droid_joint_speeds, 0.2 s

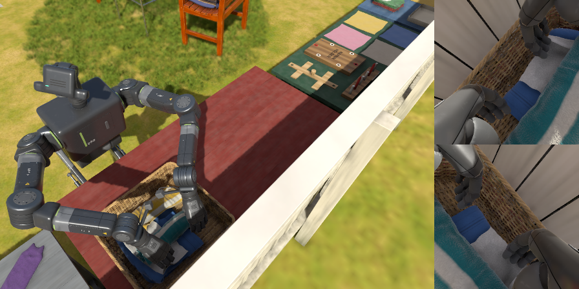R joints 118 27 -115 71 101 -52 25, 659 -132 869, -15 0 -99, 93 33 -15, 52, tips 15 13 125, 21 80 125, 4 81 125, -12 81 122, -28 83 109. L joints 112 15 -106 67 93 -57 34, 652 26 865, -15 0 -99, -92 35 14, 52, tips 15 -13 124, 21 -81 126, 4 -80 125, -12 -81 122, -27 -83 109. Torso joints 174. Base. Camera 1031 -253 1951, -41 46 -79, 73 68 2

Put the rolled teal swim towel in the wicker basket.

[0.14, 0.12, -0.18, 0.41, -0.57, 0.43, 0.53, 0.45, 0.000, 0.000, 0.000, 0.000, 0.000, 0.000, 0.000, 0.000, 0.000, 0.000, 0.000, 0.000, 0.000, 0.000, 0.000, 0.10, 0.12, -0.15, 0.40, -0.56, 0.33, 0.51, 0.46, 0.000, 0.000, 0.000, 0.000, 0.000, 0.000, 0.000, 0.000, 0.000, 0.000, 0.000, 0.000, 0.000, 0.000, 0.000, 0.001, 0.000, 0.000, 0.00]
